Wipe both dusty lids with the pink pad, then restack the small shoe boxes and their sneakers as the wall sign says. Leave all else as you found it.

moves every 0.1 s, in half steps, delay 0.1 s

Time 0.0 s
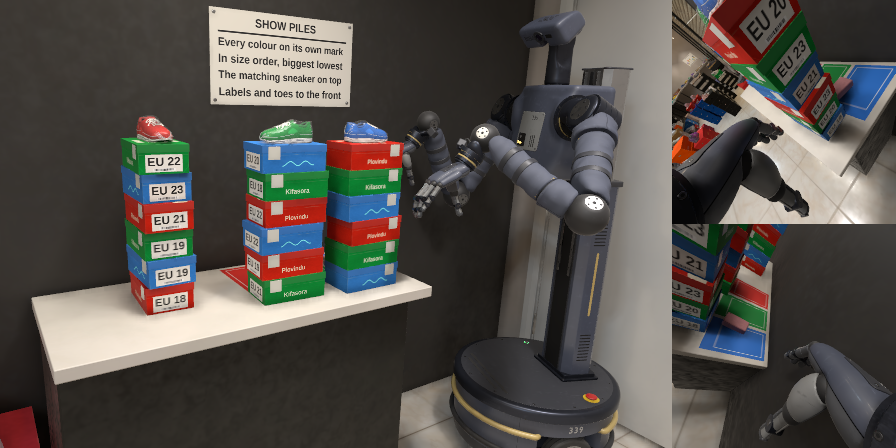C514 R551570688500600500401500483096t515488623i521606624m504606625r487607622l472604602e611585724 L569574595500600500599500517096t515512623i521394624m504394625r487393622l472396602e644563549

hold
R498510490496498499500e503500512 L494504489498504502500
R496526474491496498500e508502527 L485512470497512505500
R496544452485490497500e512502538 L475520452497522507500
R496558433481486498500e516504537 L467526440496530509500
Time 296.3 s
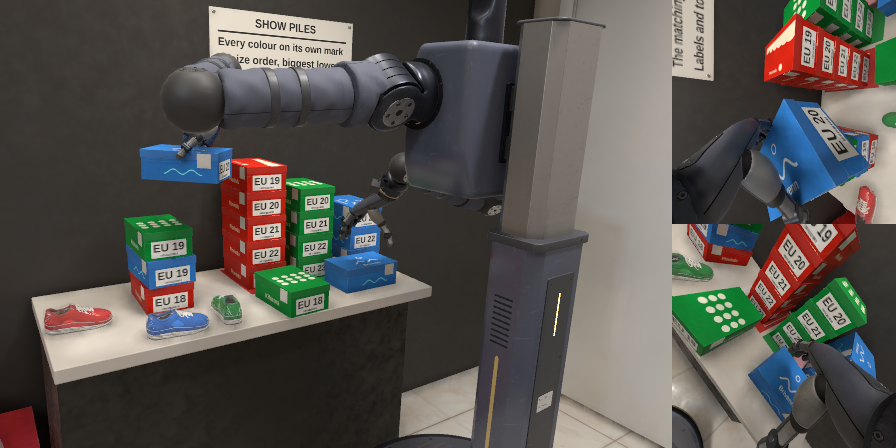C514 R522592583508600504420503560096t515475615i521618617m504619617r488620613l472615594e605566606 L426534557443582497490490401096t514518620i521390621m504394625r488394621l472397603e446509456

L574464570500526500500
L574468570500526500500
L575470572500526500500
L577472571502526500500
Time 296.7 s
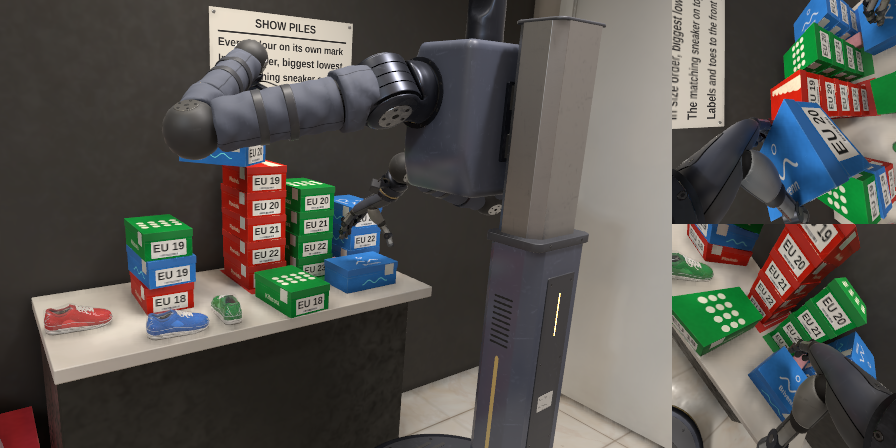C514 R522592583508600504420503560096t515475615i521618617m504619617r488620613l472615594e605565606 L442528573444582509470490405096t514518620i521391621m504394625r488395621l472397603e441519477

L577474571502524500500
L577478571500524500500t498491502m500509501
L577480573500524500500
L577484573500524500500
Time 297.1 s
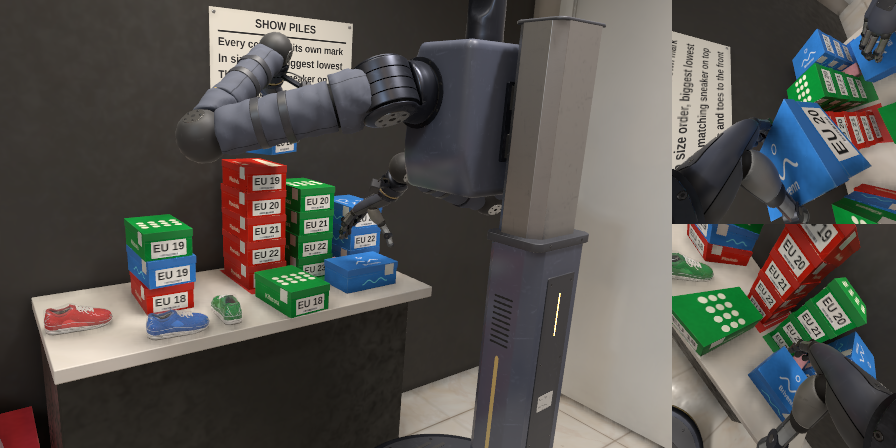C514 R522592583508600504420503560096t515475615i521618617m504619617r488620613l472615594e605565606 L457523588446582518455490411096t514518620i521390621m504394625r488395621l472397603e441522500

L577488573502524500500
L577492573502524500500
L577498573500524500500
L576504576500522500500
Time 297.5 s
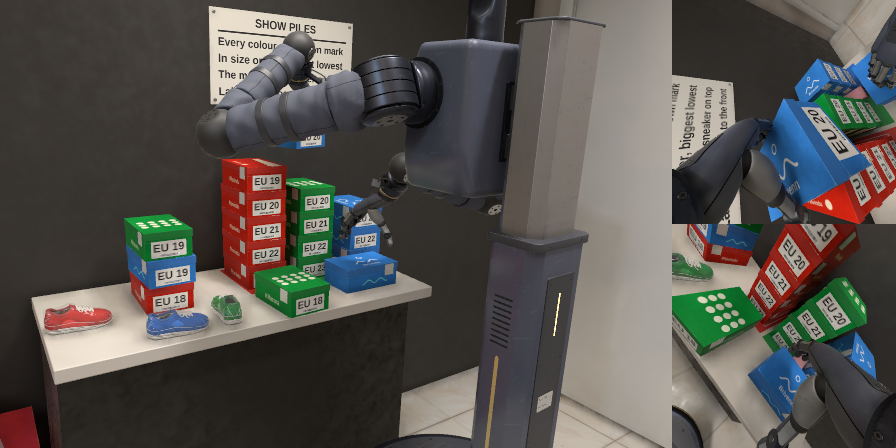C514 R522592583508600504420503560096t515475615i521618617m504619617r488620613l472615594e605565606 L474522605450582527440489421096t514518620i521390621m504394625r488395621l472397603e446522521

L576510576502520500500
L573520574502520500500
L569526575502518500500
L565536574502516500500
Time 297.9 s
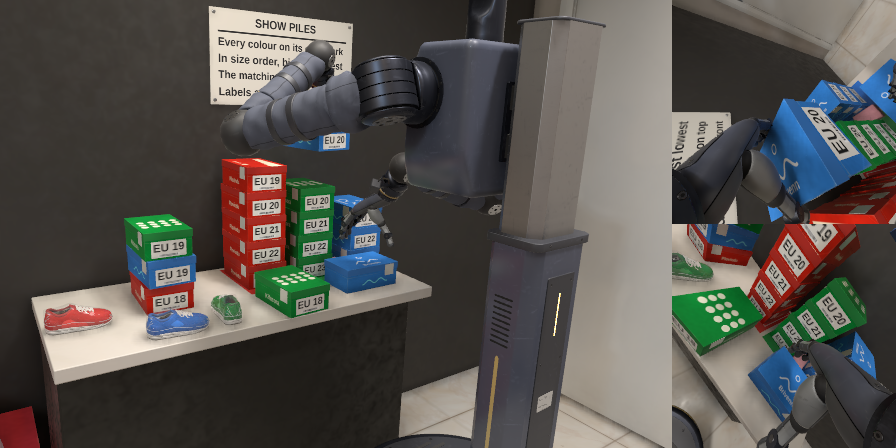C514 R522592583508600504420503560096t515475615i521618617m504619617r488620613l472615594e605565606 L491526623455582534429490431096t514518620i521390621m504394625r488395621l472397603e455523537

L565546572500514498500
L560556569500512500500
L555562566502510500500
L550570563502508500500
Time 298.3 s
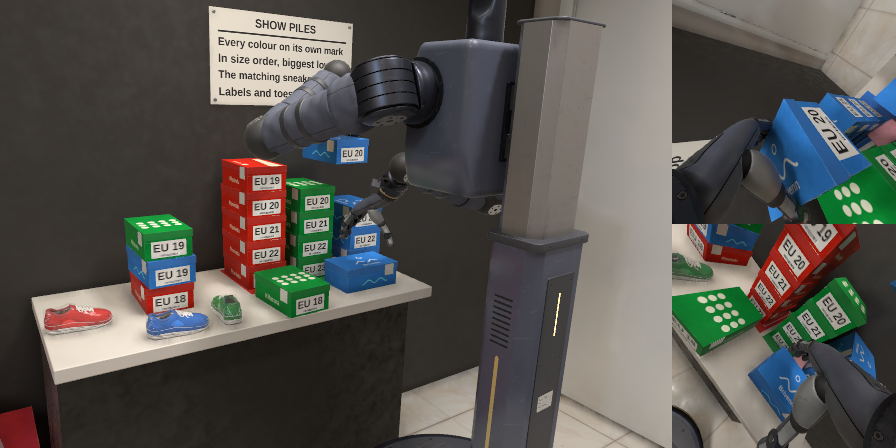C514 R522592583508600504420503560096t515475615i521618617m504619617r488620613l472615594e605565606 L506540641459582539422490438096t514518620i521390621m504394625r488395621l472397603e465527547

L546576560502506500500
L538582555502504500500
L532586546t498491502i500507502m501510501r500507502
L521572532
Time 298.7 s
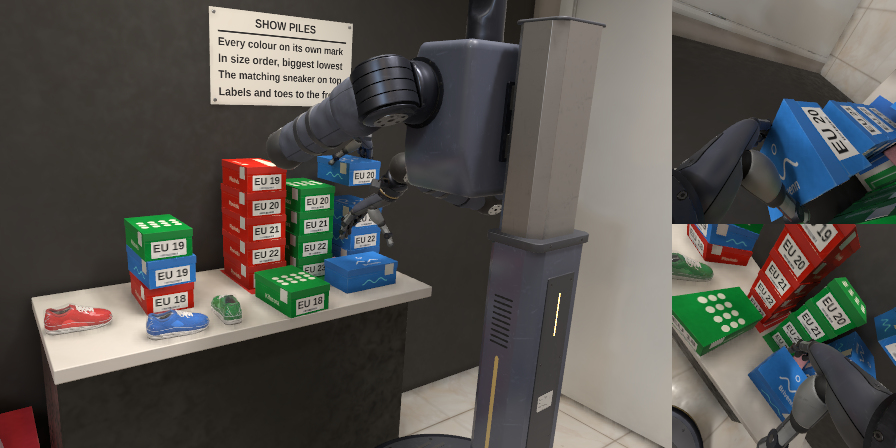C514 R522592583507600504420503560096t515475615i521618617m504619617r488620613l472615594e605565606 L514558652459582540420489440096t515518620i521391621m505394625r488395622l472397603e476533553

L510554520
L504528507
L502508500
hold
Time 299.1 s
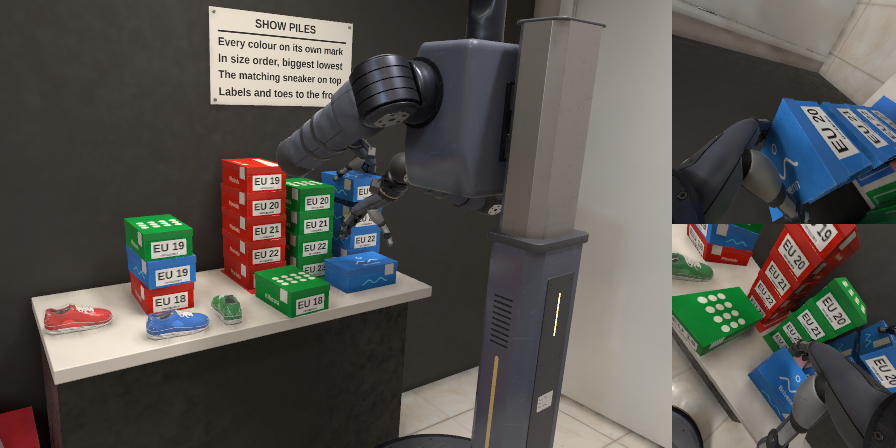C514 R522592583507600504420503560096t515475615i521618617m504619617r488620613l472615594e605565606 L515564654460582540420490440096t516518620i521392621m505394625r488395622l472397603e479536554

hold
hold
L500508498
L499516496t497494502i500504502m500508502r500505501
L497516497t499498501i500501501m500503501r500502501
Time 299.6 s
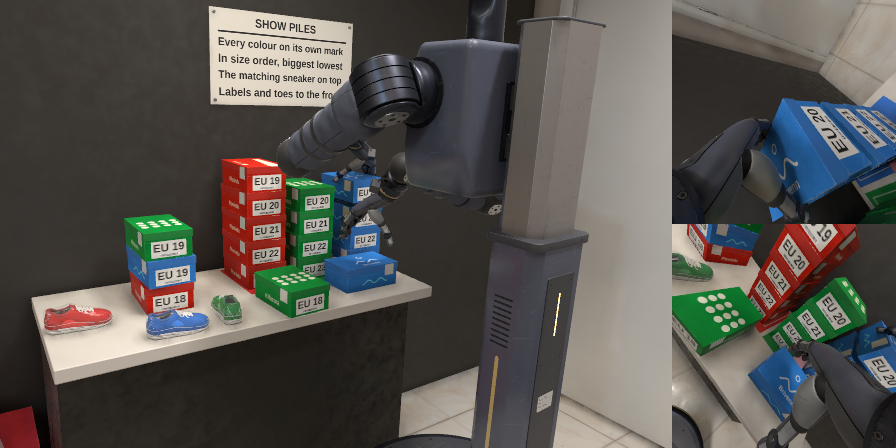C514 R522592583507600504420503560096t515475615i521618617m504619617r488620613l472615594e605565606 L515566654460582540420490440096t516519620i521391621m505394626r488395622l472397603e479537553

L500508498t500501500i500500499m500499500r500499500l500499499
L500504500t500501499i500499499m500498499r500498499l500498498
L502502500t499502498i500498498m500497497r500497498l500496497
Lt499503498i500496497m500496497r500496498l500495497
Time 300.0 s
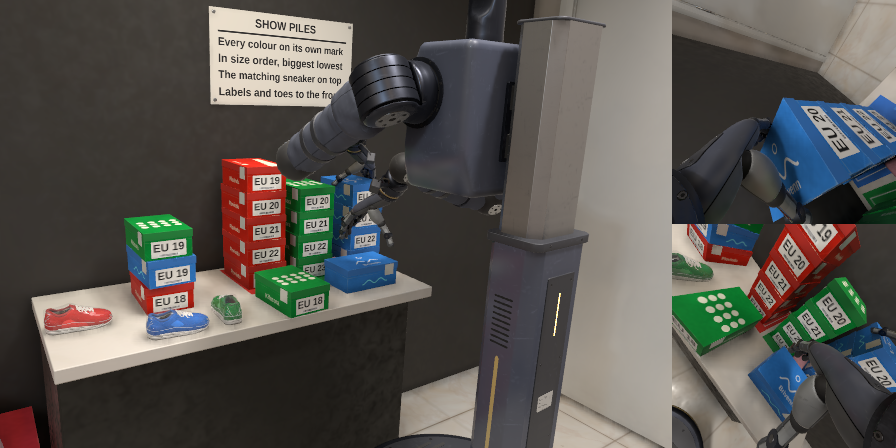C514 R522592583507600504420503560096t515475615i521618617m504619617r488620613l472615594e605565606 L515567654460582540420490440096t516521618i521389620m505391625r488392621l472395601e479538552

Lt500505496i500491494m500489492r500492495l500491494
Lt499504497i500493496m499490494r500491495l500492494
Lt499502499i500497500r499492495l500493495
L500498500i500500501m499498499
